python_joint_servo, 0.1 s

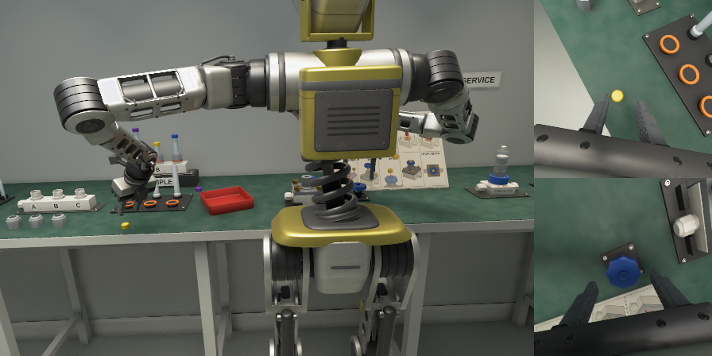R joints 51 39 -65 105 -119 96 -113, 414 -160 82, 0 0 -100, 16 99 0, 76. L joints 95 122 -131 120 -151 46 79, 223 566 64, 35 42 -84, 77 -64 0, 38. Torso joints 483. Base. Camera -751 155 451, 95 0 -30, -1 -100 -3
right.servo_j([0.896, 0.673, -1.132, 1.825, -2.074, 1.674, -1.975])
right.gripper.move(0.076)
left.servo_j([1.649, 2.132, -2.291, 2.095, -2.642, 0.810, 1.373])
left.gripper.move(0.038)
torso.move(0.483)
base.move(0.000, 0.000, 0.000)

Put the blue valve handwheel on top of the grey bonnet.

right.servo_j([0.868, 0.668, -1.157, 1.794, -2.106, 1.622, -2.008])
